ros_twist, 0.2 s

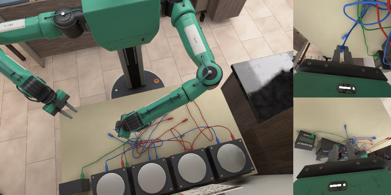R 426 -350 257, 35 36 -86, -72 69 0, 26. L 519 -161 123, -16 -47 -87, 94 -33 0, 12. Base. Camera 801 -32 1098, -40 5 -91, 23 97 -4

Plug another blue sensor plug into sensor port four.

right_twist: {linear: {x: 0.000, y: 0.000, z: 0.000}, angular: {x: 0.00, y: 0.00, z: 0.00}}
right_gripper: {position: 0.026}
left_twist: {linear: {x: 0.061, y: 0.050, z: 0.091}, angular: {x: 0.01, y: -0.01, z: 1.05}}
left_gripper: {position: 0.000}
cmd_vel: {linear: {x: 0.000, y: 0.000}, angular: {z: 0.00}}
